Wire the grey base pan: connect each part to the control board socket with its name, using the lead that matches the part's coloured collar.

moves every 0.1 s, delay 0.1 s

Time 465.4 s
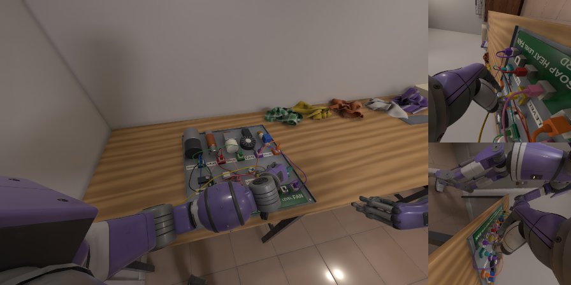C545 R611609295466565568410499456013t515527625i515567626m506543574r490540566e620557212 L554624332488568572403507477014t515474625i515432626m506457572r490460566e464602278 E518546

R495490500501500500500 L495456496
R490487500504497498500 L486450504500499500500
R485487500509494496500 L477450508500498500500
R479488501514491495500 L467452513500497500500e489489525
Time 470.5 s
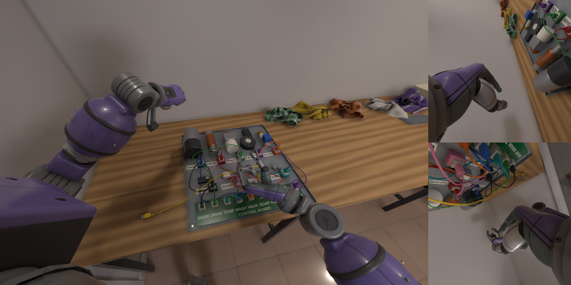C545 R525587320476464590409540491013t515527625i515567626m506543574r490540566e593594213 L460574374463568564417506445013t515473625i515433625m507457574r490460566e408577290 E518546

R480501501483509525500
R480501501481509526500e517486532
R483502501480508525500e508492528
R482504500480507524500e494502519
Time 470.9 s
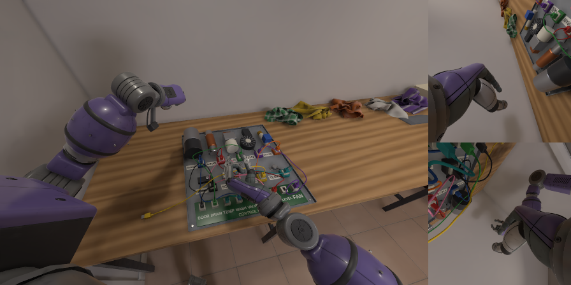C545 R517588321498485599400502498013t515527625i515567626m506543574r490540566e596592221 L460574374463568564417506445013t515473625i515433625m507457574r490460566e408577290 E518546

R482503500481507524500e487509514
R481502500480507524500e483511512
R481503500479506525500
R481502501478506525500
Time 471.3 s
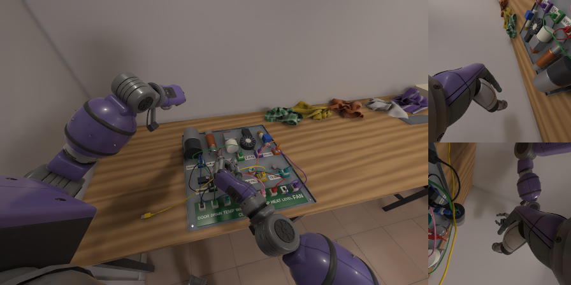C545 R510591321508515599406469513013t515527625i515567626m506543574r490540566e591594228 L460574374463568564417506445013t515473625i515433625m507457574r490460566e408577290 E518546

R482503501478505525500
R483502500479505523500
R484503500479504522500
R483504501478504522500
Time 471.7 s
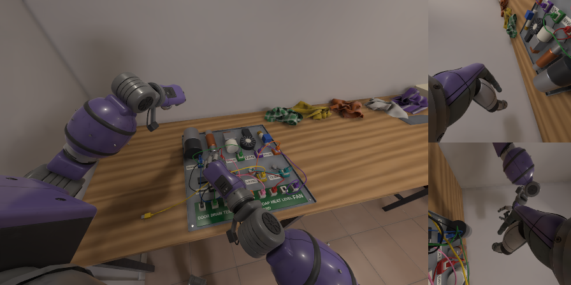C545 R502593321505547588423446533013t515527625i515567626m506543574r490540566e582599231 L460574374463568564417506445013t515473625i515433625m507457574r490460566e408577290 E518546

R482505501476504523500e480506512
R482506500475504523500
R483506501476503522500
R482507501476502521500
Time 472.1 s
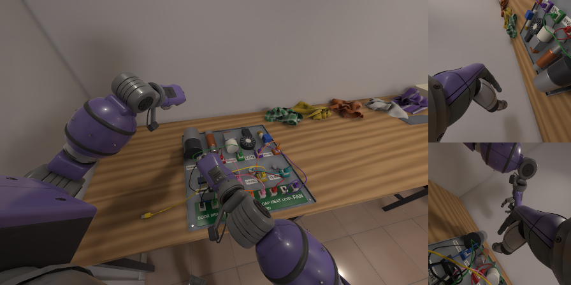C545 R494597320489573567445439557013t515527625i515567626m506543574r490540566e573602235 L460574374463568564417506445013t515473625i515433625m507457574r490460566e408577290 E518546

R482507500475502520500
R481508500474501519500
R481510500474501518500
R480512499474501518500
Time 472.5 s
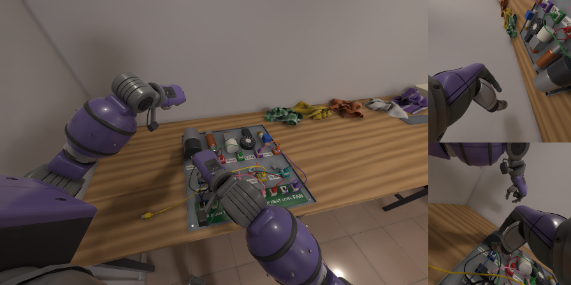C545 R486600319467586538463451579013t515527625i515567626m506543574r490540566e565604239 L460574374463568564417506445013t515473625i515433625m507457574r490460566e408577290 E518546

R478514498473500518500
R477515497473499516500
R475518496472498515500e484498512
R470522493472497514500
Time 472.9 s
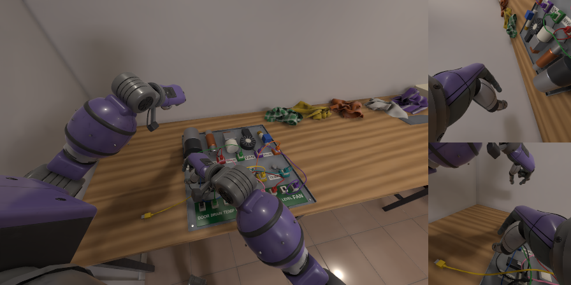C545 R475606317445583504472477593013t515527625i515567626m506543574r490540566e557604243 L460574374463568564417506445013t515473625i515433625m507457574r490460566e408577290 E518546

R467527490476497511500
R464533484486499506500 L500500500
R461539478e481506486
R467539476e492505486
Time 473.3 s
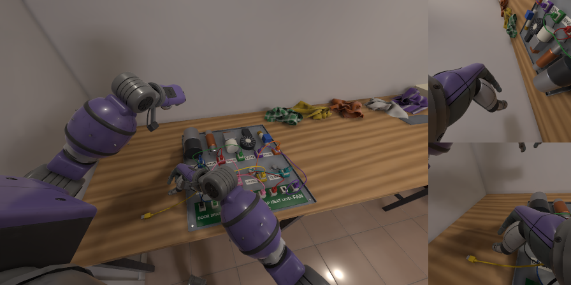C545 R460619311435573479470501595013t515527625i515567626m506543574r490540566e549604244 L460574374463568563417506445013t515473625i515433625m507457574r490460566e408577290 E518546

R478534478501500500500
R488528482
R493521486
R497512492
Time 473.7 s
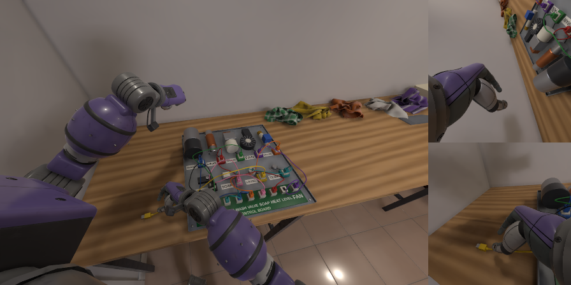C545 R452632302435573480470500595013t515527625i515567626m506543574r490540566e545607238 L461574374463568564417506445013t515473625i515433625m507457574r490460566e408577290 E518546

hold
hold
hold
R490504495500501500500e494501498
R480508490500503500500e491501498
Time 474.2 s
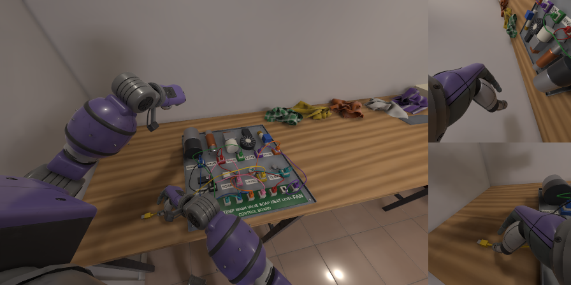C545 R451634301435573480470500596013t515527625i515567626m506543574r490540566e545607236 L461574374463568564417506445013t515473625i515433625m507457574r490460566e408577290 E518546

R478512489500503500500e491500501
R483513493e494498503
R488513496e497498505
R493510498t500503500i500496500e499499505
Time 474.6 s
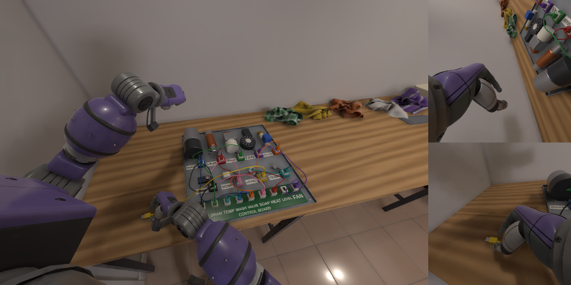C545 R444638297434573482473500596013t515527625i515567626m506543574r490540566e542607236 L461574374463568564417507445013t515473625i515433625m507457574r490460566e408577290 E518546

R497506499500501500500t500506500i500494500e501500503
Ri501494500e501500501
Rt500505500i501493500
Rt499505500i501494500
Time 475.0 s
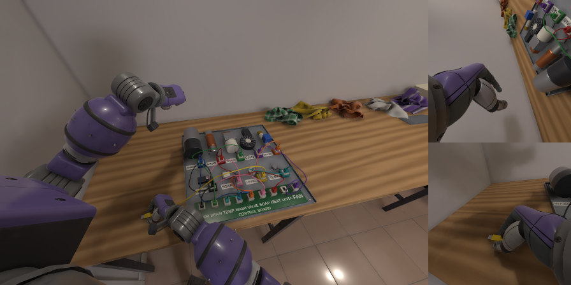C545 R442640297434573482474500597006t516531625i515562626m506543575r490540566e541607238 L460574374463568564417506445013t515473625i515433625m507457574r490460566e408577290 E518546

Rt499502499i500497499
Rt500507498i501494498m500500499r500500499
Rt500511496i502490496m500500497r500500497
Rt500512496
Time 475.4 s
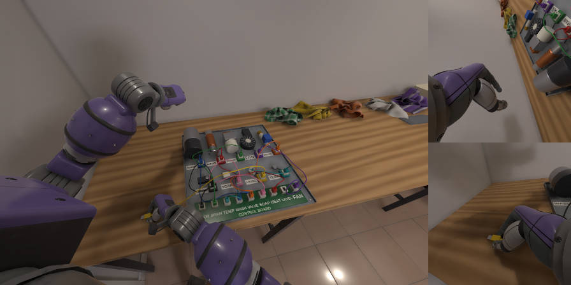C545 R442640297434573482474500597004t516532625i516559626m506544574r490540565e541607238 L460574374463568564417506445013t515473625i515433625m507457574r490460566e408577290 E518546

Rt500507498i501494498m500500497r500500497
Rt499505499i500495499m500500497r500500497
Rm500500497
Rm500500497r500501498
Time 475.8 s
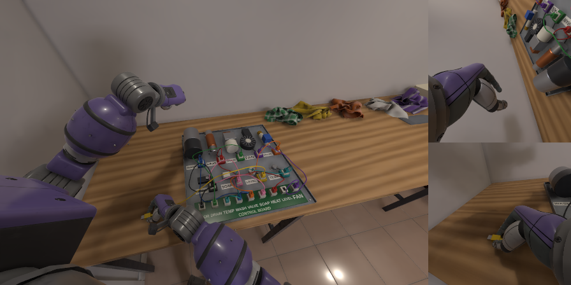C545 R442640297434573482474500597004t516533624i516560626m506544570r490540561e541607238 L460574374463568564417506445013t515473625i515433625m507457574r490460566e408577290 E518546

R501499500i501495498m500500497r500501498
R501495500
R502488501e506498507
R505478502e512496513
